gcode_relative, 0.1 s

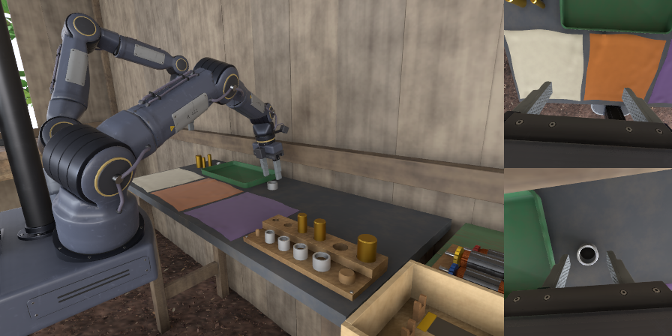R 659 22 55, 17 0 -99, 0 -100 0, 57. L 478 322 233, 0 0 -100, 0 -100 0, 110. Base. Camera -17 -752 359, 58 77 -26, 79 -61 -6

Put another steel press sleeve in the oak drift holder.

T1 G91 G1 X-0.1 Y0.0 Z-0.5
